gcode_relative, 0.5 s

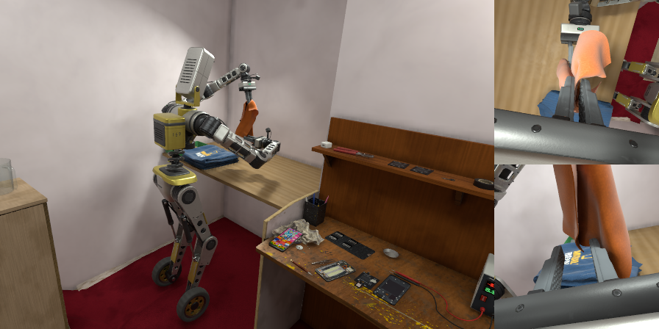R 472 -5 1052, -28 96 8, 96 28 0, 35. L 488 14 1278, 3 -31 -95, -99 -11 0, 8. Base. Camera -729 -1417 1492, 62 72 -32, 77 -63 6

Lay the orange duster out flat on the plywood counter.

T1 G91 G1 X-5.4 Y18.3 Z2.9 A0.8 B0.3 C1.1 S34.8
T2 G91 G1 X0.0 Y0.0 Z0.0 A0.0 B0.0 C0.0 S5.4
